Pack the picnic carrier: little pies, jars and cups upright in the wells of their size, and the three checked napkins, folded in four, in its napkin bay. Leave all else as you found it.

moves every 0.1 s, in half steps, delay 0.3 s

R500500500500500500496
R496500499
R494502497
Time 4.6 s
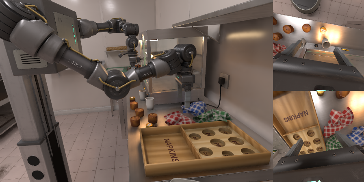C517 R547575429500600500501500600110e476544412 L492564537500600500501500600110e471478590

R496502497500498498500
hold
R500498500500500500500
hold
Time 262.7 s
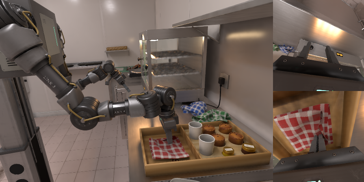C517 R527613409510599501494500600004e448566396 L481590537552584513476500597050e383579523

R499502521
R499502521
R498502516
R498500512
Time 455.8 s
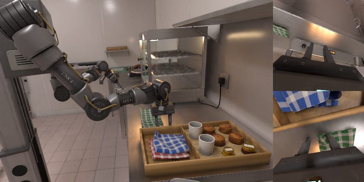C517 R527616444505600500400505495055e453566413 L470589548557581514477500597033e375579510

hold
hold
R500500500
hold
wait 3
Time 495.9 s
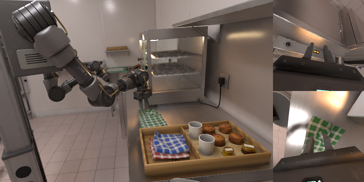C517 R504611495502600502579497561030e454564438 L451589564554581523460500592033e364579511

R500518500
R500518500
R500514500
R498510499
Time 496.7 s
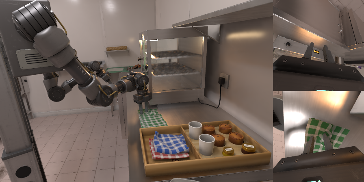C517 R504616495502600502584497555030e452564440 L451589564554581524460500592033e364579511

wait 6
R502506501500500500496
R502504501501500498492
R503504502
R506504502501500498492
R506504502501500498500
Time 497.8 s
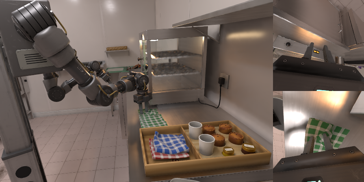C517 R504616495502600502584497555030e452564440 L451589564554581524460500592033e364579511

R506504502501500498496
R506504502502500497500
hold
R502504501
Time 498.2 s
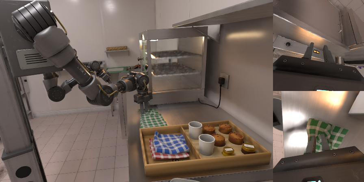C517 R505616496503600502584496555018e452564441 L451589564554581524460500592033e364579511

hold
hold
hold
hold
hold
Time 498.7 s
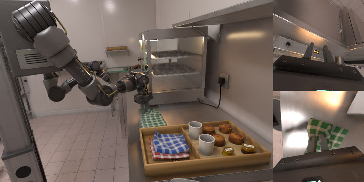C517 R506616496504600503584495555014e452564441 L451589564554581524460500592033e364579511

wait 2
R503506500496500505500
R503508500494500508500
R501508498495500506500
R500508500498500503500
hold
R500508497499500502500
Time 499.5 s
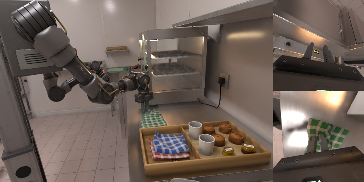C517 R506616496501600501584499555014e453563442 L451589564554581524460500592033e364579511

hold
hold
hold
hold
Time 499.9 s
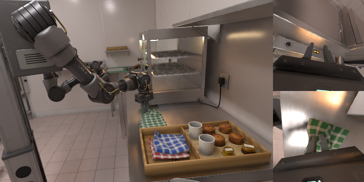C517 R506616496500600500584500555014e454562443 L451589564554581524460500592033e364579511

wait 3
R498508499498500503500
R501508498498500503496
R503508500498500503500
R503508500498500503495
R503508500
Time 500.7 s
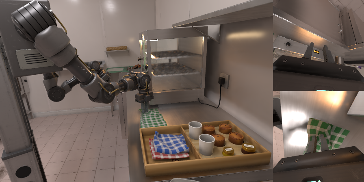C517 R506616496500600500584501555014e454562443 L451589564554581524460500592033e364579511

R503508500499500502495
R504508501
R504508501
R503508502
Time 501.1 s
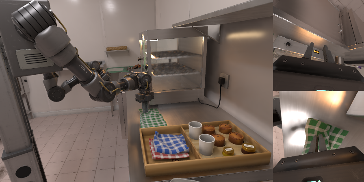C517 R506616497499600499584502555002e455561444 L451589564554581524460500592033e364579511

hold
R503508500
hold
hold
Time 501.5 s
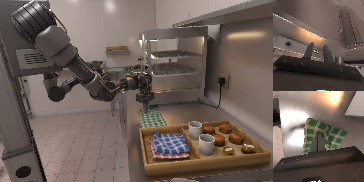C517 R507616497498600499584502555002e455560445 L451589564554581524460500592033e364579511

R501508498500500500500
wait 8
Re497506495
hold
Re494508488
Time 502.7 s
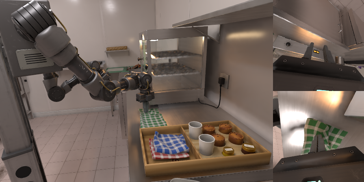C517 R507616497499600499584502555002e455560445 L451589564554581524460500592033e364579511

hold
R501504498503500500500
R501498498504500498500
R503490500505500494500
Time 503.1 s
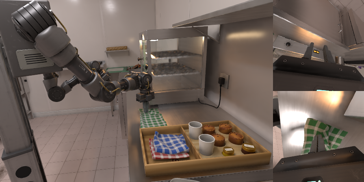C517 R507616497499600499583502555002e455561444 L451589564554581524460500592033e364579511

R503482502506500492500
R505478504509500492500
R509476505512500489500
R515478507513500487500
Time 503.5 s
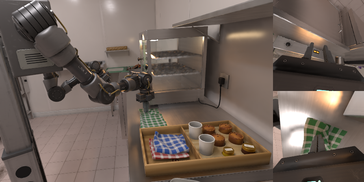C517 R508616497500600501583499555002e454563442 L452589564554581523460500592033e364579511

R518480509516500487500
R521480512517500485500
R521482512517500485500
R523488513517498485500e481512492
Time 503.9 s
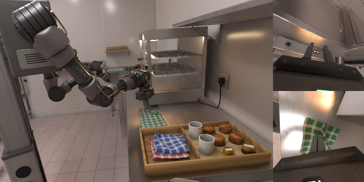C517 R509611498507599508583490555002e452565439 L451589564554581523460500592033e364579511

R524494514517498485500e480510497
R522496510514498488500
R515498507511500493500
R506500505
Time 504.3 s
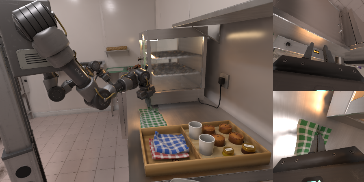C517 R514607501518596521581474553002e448567438 L451589564554581523460500592033e364579511

hold
R500500500
hold
hold
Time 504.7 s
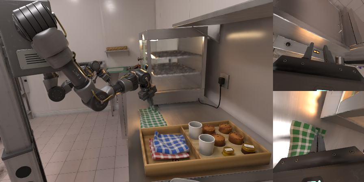C517 R517607502523593528579465551002e446567439 L452589564554581524460500592033e364579511

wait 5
R504502501502500497500
R509504505
R514506508504498495500
R517508511508498493500e500500500
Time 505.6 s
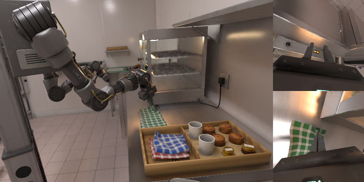C517 R517607502523593528579465551002e446567439 L451589564554581523460500592033e364579511

R518510509508500493500
R515514507507500495500
R515512507507500495500
R512514507504500495500e502500497
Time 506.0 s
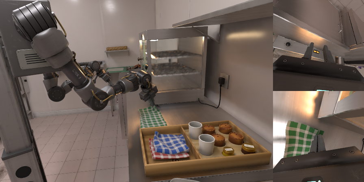C517 R520608504526592531577461550002e445567439 L451589564554581523460500592033e364579511

R509514507504500495500e507500495
R511514506e504500498
R509512505504500498500
R507508503502500497500
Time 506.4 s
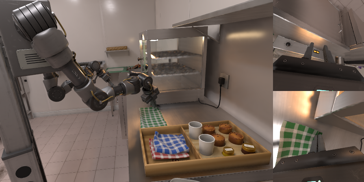C517 R523611505528590534576457549002e446567439 L452589564554581523460500592033e364579511

hold
hold
hold
R503496500500500500514
